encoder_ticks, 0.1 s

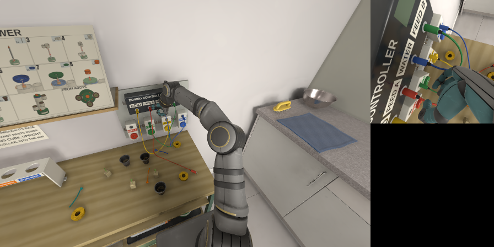R joints 32 45 58 63 -28 59 131, 658 75 312, 55 73 -42, 0 -50 -87, 16, tips 14 19 90, 14 59 91, 5 36 62. Torso joints 582. Base. Head -20 40. Camera 20 130 744, 72 -26 -64, -34 -94 0
2408,2558,2709,2766,1734,2724,3537,16,14,19,90,14,59,91,5,36,62,582,0,0,2048,1820,2503

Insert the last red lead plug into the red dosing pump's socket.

2528,2477,2763,2911,1783,2682,3504,16,14,20,90,14,59,91,5,37,62,582,0,0,2048,1820,2503
